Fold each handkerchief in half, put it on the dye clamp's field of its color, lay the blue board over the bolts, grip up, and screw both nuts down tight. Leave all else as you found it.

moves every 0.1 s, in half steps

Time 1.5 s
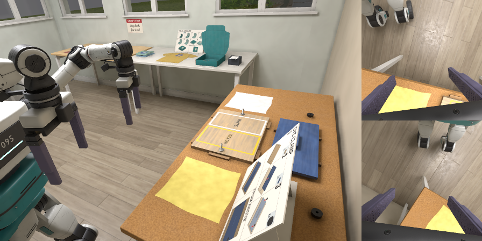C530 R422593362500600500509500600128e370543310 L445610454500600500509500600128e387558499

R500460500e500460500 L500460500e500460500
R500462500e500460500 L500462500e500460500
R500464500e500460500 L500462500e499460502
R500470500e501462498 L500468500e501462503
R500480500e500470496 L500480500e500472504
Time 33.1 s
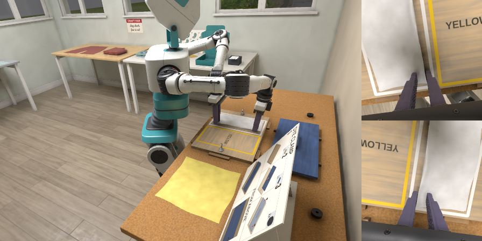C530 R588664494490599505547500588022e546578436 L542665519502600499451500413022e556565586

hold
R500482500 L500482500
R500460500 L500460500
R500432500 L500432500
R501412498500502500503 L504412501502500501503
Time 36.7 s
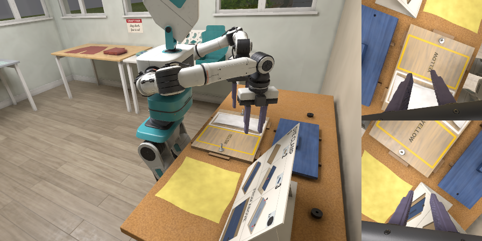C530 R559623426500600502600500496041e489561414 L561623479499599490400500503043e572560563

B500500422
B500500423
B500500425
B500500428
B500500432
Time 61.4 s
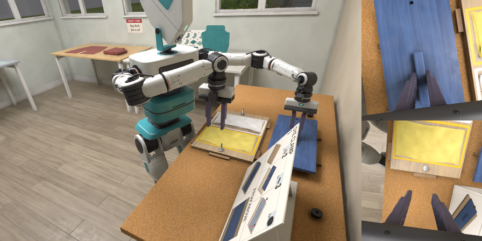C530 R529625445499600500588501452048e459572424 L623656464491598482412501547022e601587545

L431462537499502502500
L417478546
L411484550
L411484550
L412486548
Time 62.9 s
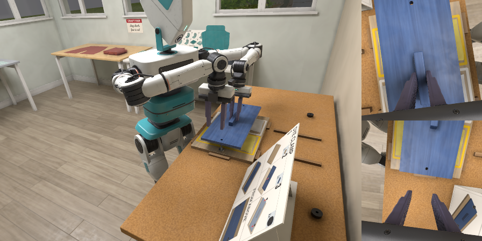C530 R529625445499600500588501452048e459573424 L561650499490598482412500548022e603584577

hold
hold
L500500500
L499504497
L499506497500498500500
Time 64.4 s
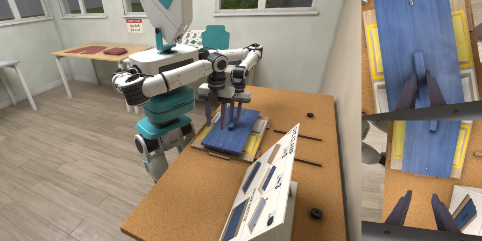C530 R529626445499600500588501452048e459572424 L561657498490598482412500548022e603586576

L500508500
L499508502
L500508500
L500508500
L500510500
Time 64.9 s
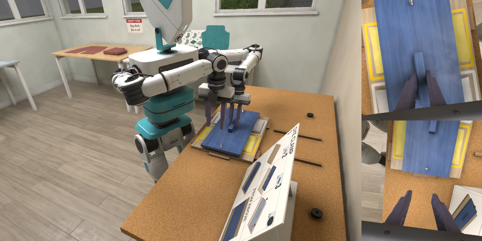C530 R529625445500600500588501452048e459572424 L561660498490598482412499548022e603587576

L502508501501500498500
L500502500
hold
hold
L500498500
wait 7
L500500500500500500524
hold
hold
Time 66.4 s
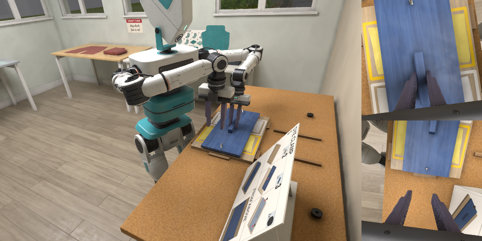C530 R529625445499600500588501452048e459572424 L561661498490598482412500548022e604587576

hold
hold
hold
L500498500
L500488500
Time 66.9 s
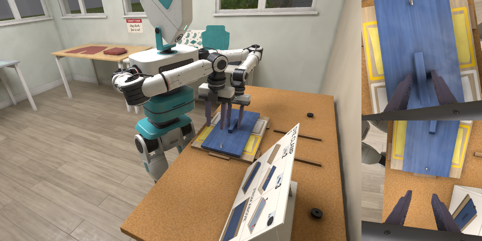C530 R529625445499600500588501452048e459572424 L561661498490598482412500548046e604587576

L500474500
L506446502500498500500
L517426505500492500500
L539442509500482500500
L562470516500470500503
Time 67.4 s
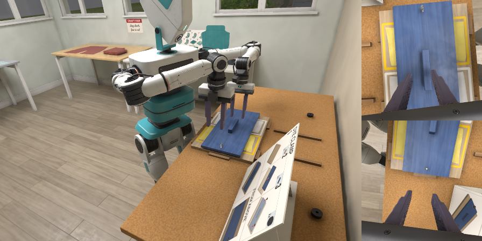C530 R529625445500600500588501452048e459572424 L567646500492598481408500538046e603583580

L574488519500466500500
L576498520500466500500
L576500520501464498500
L575500522501464498500
L575500522499466497500
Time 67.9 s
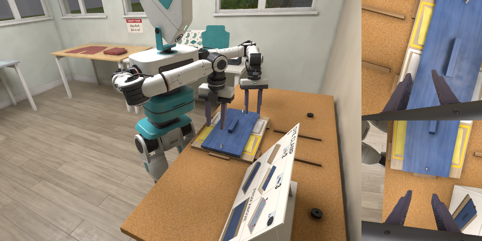C530 R529625445500600500588501452048e459572424 L588645506499598479400501505049e599585593

L576500520499466497500
L576498520498464499500
L576498520498466499500
L573500521499466497500
L573500521501464498503
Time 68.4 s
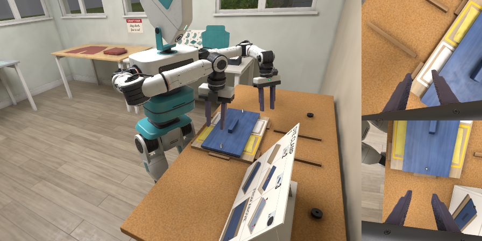C530 R529625445500600500588501452048e459572424 L609645512507597479404501472049e596586600

L576498520501464498500
L575498522499466497500
L573500523498466499500
L575500522498466499500
L575500522499466497500
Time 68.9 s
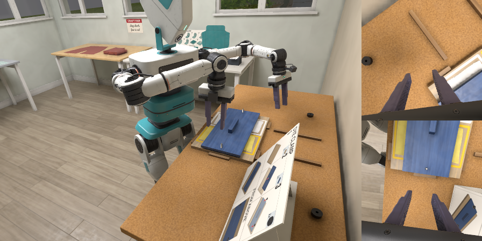C530 R529625445500600500588501452048e459572424 L631645518514597481419501442052e596586601

L573498521499466497500
Re500502500 L573498521499466497500e505492487
L575498522501464498503
L575498522499464497500
L573500523499466497500
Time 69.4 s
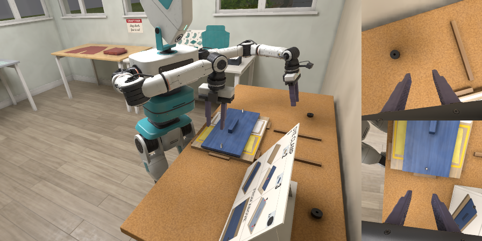C530 R529625445499600500588501452048e459573424 L651645524520597487443501418053e598585597

L573498523499466497500
L573498521499466497500
L572500520499466497500
L567500521499468497500
L552498516501476498500
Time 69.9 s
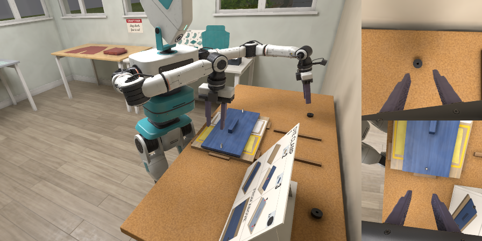C530 R529625445499600500588501452048e459572424 L671644530524597493472500404055e601584588

L532498511501486498500
L516500504501494498500
hold
L500500500
hold
hold
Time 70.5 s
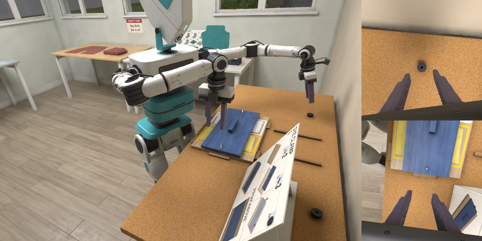C530 R529625445499600500588501452048e459572424 L674644531525597494476501403055e602584585

L503510499498504499500
L507522499498508499497
L511542500500516500500
L514560497500524500500
L517570496498526499500
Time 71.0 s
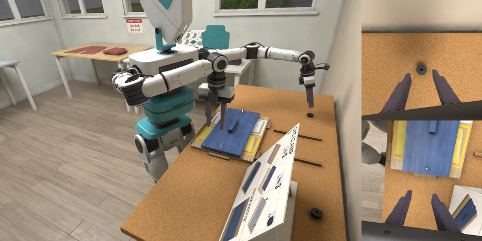C530 R529625445500600500588501452048e459573424 L676653530524597491464500407052e602587585

L516570498498524499500
L512560496500516500500e502512484
L508546497500506500500e502508484
L503528497
L501520498
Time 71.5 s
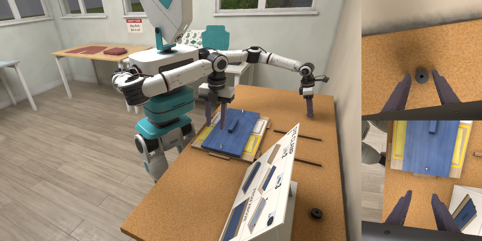C530 R529625445500600500588501452048e459572424 L679668529523597488453500412052e603590580

hold
hold
L499500502
hold
hold
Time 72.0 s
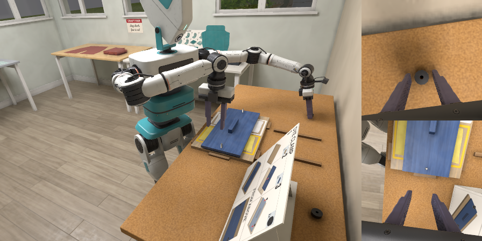C530 R529625445499600500588501452048e459572424 L679669529523597487453500412052e603591580

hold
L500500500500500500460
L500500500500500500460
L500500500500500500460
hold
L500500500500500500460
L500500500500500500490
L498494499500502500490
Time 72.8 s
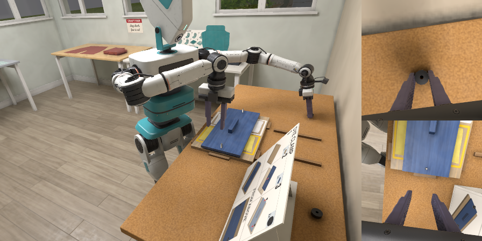C530 R529625445499600500588501452048e459572424 L679669529523597487453500412032e603591580

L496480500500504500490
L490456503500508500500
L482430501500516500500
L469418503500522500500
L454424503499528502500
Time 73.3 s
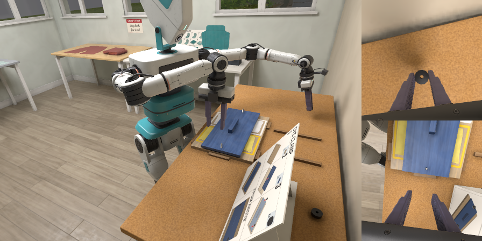C530 R529625445499600500588501452048e459572424 L674655530522596485443500418033e601587587

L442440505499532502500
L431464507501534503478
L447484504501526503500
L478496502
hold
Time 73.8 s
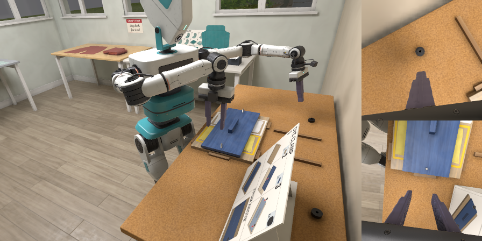C530 R529625445499600500588501452048e459572424 L661646531518596480425500434000e597586598

hold
L500500500500500500500
hold
L504504495500498500510
L510514487500496500500
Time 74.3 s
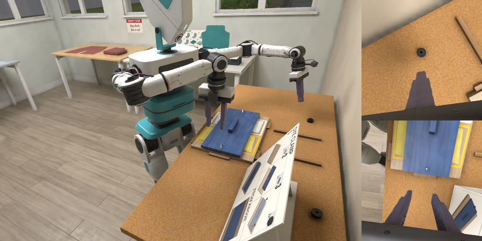C530 R529625445499600500588501452048e459572424 L662646531517596480426500433000e597586598

L519530473502494501533
L532548457503488503500
L541562447503486503540
L541566447504486501523
L532562459502488501500
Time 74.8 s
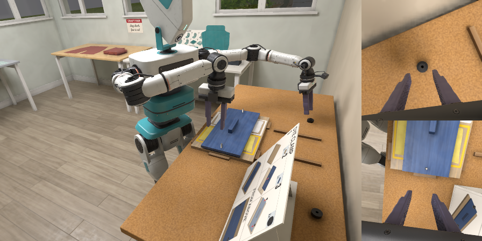C530 R529625445499600500588501452048e459572424 L670660519516597485433500426052e603589579

L517552479
L507540494
L503526497
L503514499
hold
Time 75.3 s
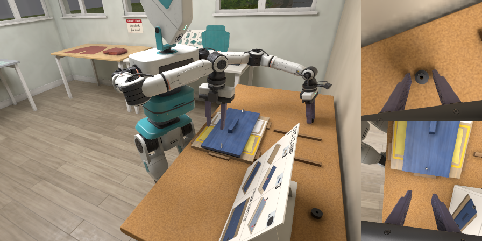C530 R529625445499600500588501452048e459572424 L673670516517597485435500424052e604592573

L500500500
L500500500
hold
L500500500500500500460
L500500500500500500460
L500500500500500500460
hold
L500500500500500500468
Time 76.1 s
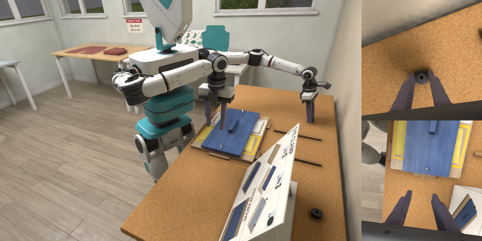C530 R529625445499600500588501452048e459572424 L673670516517597485435500424032e604592573

hold
R502500501503500499500 L500492500
R504500500506502496500 L500478500
R509498499510504491500 L497454501
R515498500519506484500 L496424500
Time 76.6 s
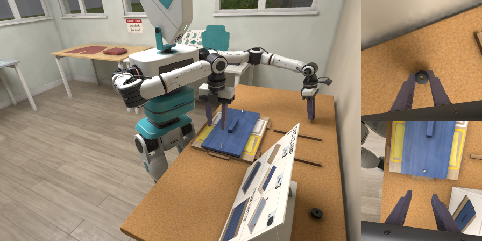C530 R531625445505600507587499450048e457574423 L672662517517597485435500424032e604590574

R520498499525508480500 L482410491496500505500
R520496497526510478500 L455414473490500513500
R522496498527510476500 L433432458485502522500
R524496499529508477500 L420456446479504526500
R522494498528508479500 L412474439476504527500e497498514
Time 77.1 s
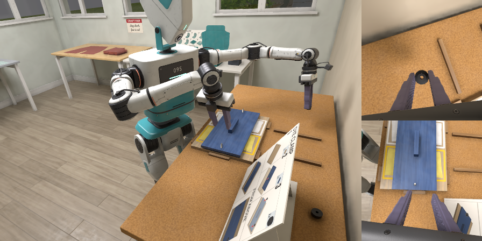C530 R537624445526591531581496442048e448583419 L657644506501596471435479427032e603585578

R522494498526510478500 L409480437475502529500e496496516
R522494498527510476500 L409476437475502531500e500506511
R523492496529508477500 L408476439475502531500e499510508
R523492496529508477503 L410478440475504529500
R520492497529510477500 L411478438475504529500
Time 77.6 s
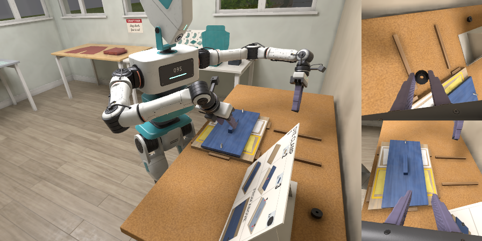C530 R543622444548572550575496434048e440594418 L631637489475583451444446437032e603586582

R521490496526510478500 L411476438475502529500
R521490496526510478500 L410474440475502529500
R521490496529510477500 L412472441475504529500
R520490493529508477500 L414472442475504529500
R521490491527508476500 L414472442475502529500
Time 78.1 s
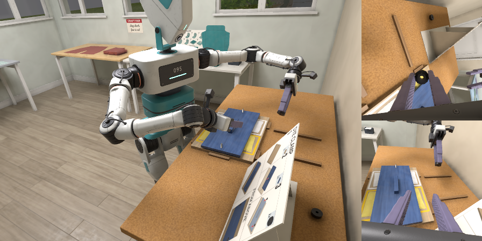C530 R549619442566545561568499427051e434606420 L607630472454561435461421454032e602591582

R522488494527510476500 L414472442475502529500
R519488495528510479500 L413472443475502529500e500514494
R518490492528510479500 L413472443475502529500
R518488492529508477500 L415470442475502529500
R518488492526508478500 L417470443475502529500
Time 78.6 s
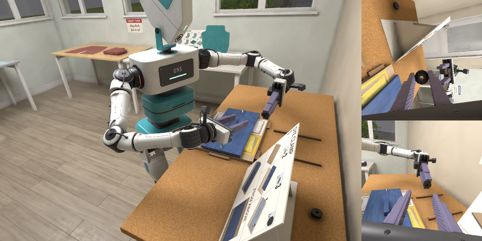C530 R554616440577516562562505422051e433620424 L585622458441533426482406472032e602596579

R516492491523508481500 L418472446476502527500
R510494496516506487500 L420472448477502525500
R506496496509504493500 L433474458480502522500
L454482471485502516500
R500500500 L474490483490500509500
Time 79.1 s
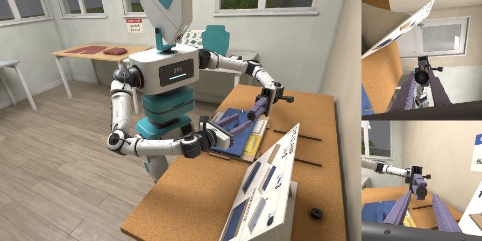C530 R556615439580500560559509420051e434627428 L565615445435503424504400492032e601607571

L490496494
hold
hold
hold
R507500505
R514500512
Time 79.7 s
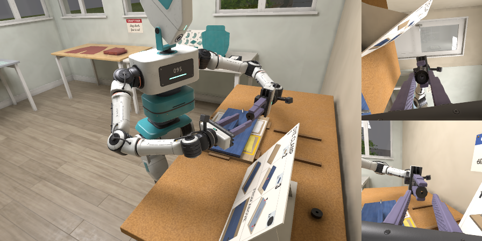C530 R557615440580500560559509420051e434627428 L564615444435502424505400493032e601608570

R528500522
R536500528
R533500524
R525500519
R516500513
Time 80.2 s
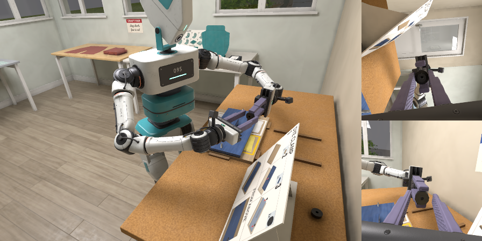C530 R565615446580500560560509420051e440627429 L564615444435502424505400493032e601608570

R509500506
R504500501
hold
R500500500500500500460
R500500500500500500460
R500500500500500500460
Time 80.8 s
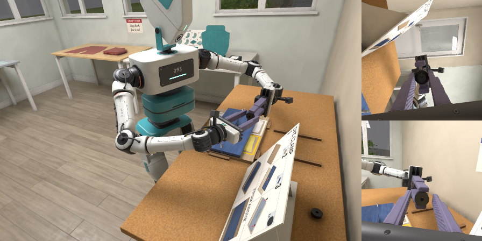C530 R566615446580500560559509420048e441627429 L564615444435502424505400493032e601608570

hold
R500500500500500500463
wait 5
L500500500500500500520
hold
hold
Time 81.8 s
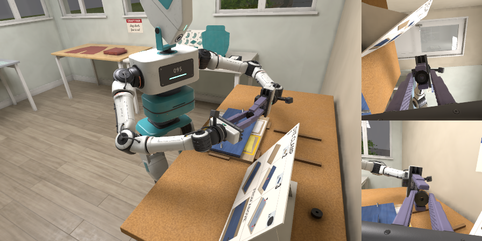C530 R566615446580500560559509420032e441627429 L564615444435502424505400493051e601608570

hold
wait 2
R493500495 L507500505
R481500488 L518500514
R474506490492496503500 L537502530501500498500
R473516498481490510500 L556506553503498493500
